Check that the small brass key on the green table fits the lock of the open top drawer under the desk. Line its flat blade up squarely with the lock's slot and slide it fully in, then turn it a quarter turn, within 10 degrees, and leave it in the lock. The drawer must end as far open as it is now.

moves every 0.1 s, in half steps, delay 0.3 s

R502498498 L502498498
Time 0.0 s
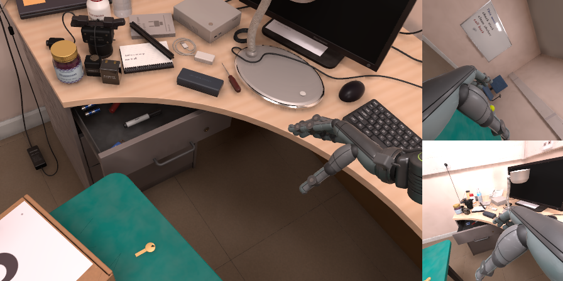C553 R561666371430571504495490599114t518487647i525624648m505625649r485625645l467623622e683623360 L448652173430495571571506570115t518513647i525376648m505376649r485375645l467377622e582680132

hold
Ri501500500r500488501l500497501
Ri502500500m502500500r500451492l502474508
Ri503500500r502430465l507437495
Rm502500500r503439437l509428462
Rr503471444l505454445
Rm501500500l502486455
Rl500500480
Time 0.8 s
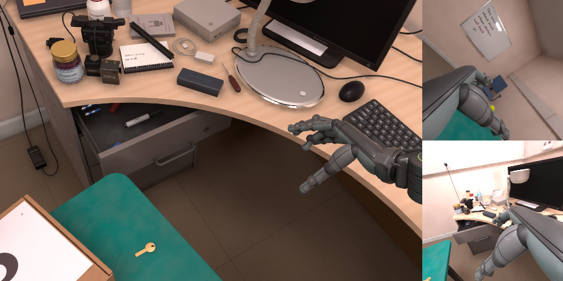C553 R561666371430571504495490599114t518487647i527624649m506625649r486563624l471576627e683623360 L448652173430495571571506570115t518513647i525376648m505376649r485375645l467377622e582680132

Ri500499500r500500497l501500494
R488510500494506501500t500503501i500494501m500496500l501500497
R464530503482514502500t500507501i500491501m500493500
R442546504471520500500t500510501i500489500m500490500
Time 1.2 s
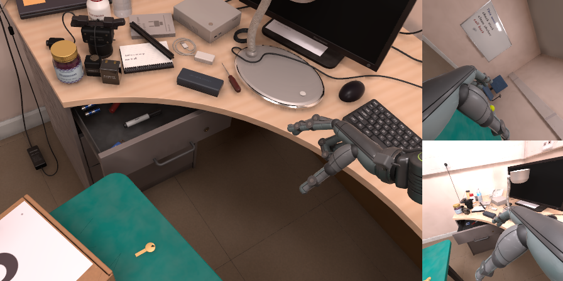C553 R561666371430571504495490599114t518487647i528624648m507625649r488548580l474546573e683623360 L448652173430495571571506570115t518513647i525376648m505376649r485375645l467377622e582680132

R429556502467522497500t500511500i500489500m500489500
R424558499466522495500t500511500i500490500m500489500
R421558494466522493500t500511500i500495500m500489500
R420556490465520491500t500505500i500496500m500495500
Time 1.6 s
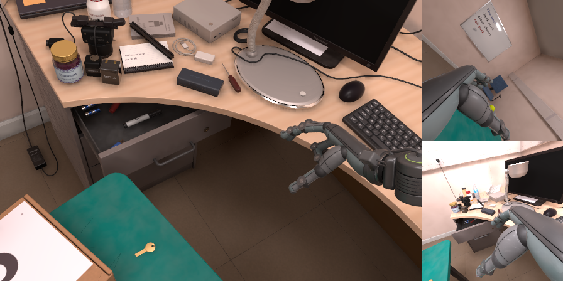C553 R554671372430571502504501600101t518496648i528612649m507616649r488547578l475546571e673637357 L448652173430495571571506570115t518513647i525376648m505376649r485375645l467377622e582680132

R420554488465520489500t500504500i500497500m500495500
R420554486464518485500t500505500i500497500
R421552484464518483500t501520499i500490500m500490499r500501497l500501498
R421550482465518481500t500501500i500499500m500499500r500501500l500501500
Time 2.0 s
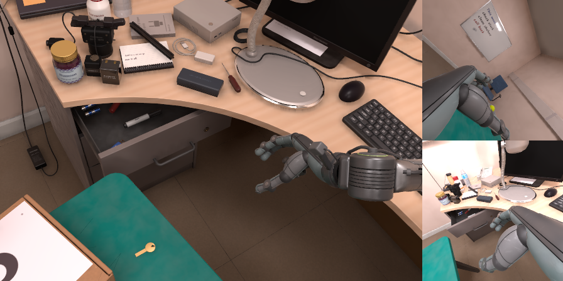C553 R540682371433574496517521596080t518506648i528605649m507605649r488547578l475546571e653654353 L448652173430495571571506570115t518513647i525376648m505376649r485375645l467377622e582680132

R423546481467518480500i500502500r500500501l500500501
R424544479469516480500
R426542478469516478500m500502500
R428540476468516476500
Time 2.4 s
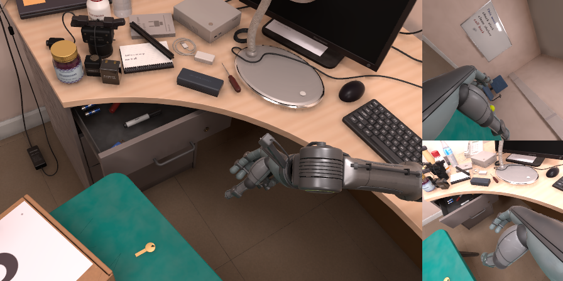C553 R526692368439578487531539587065t518516648i528599649m507599649r488548577l474547570e631663351 L448652173430495571571506570115t518513647i525376648m505376649r485375645l467377622e582680132

R430536476468516476500
R432534475470516474500
R434530475472516473500
R442524475477514476500
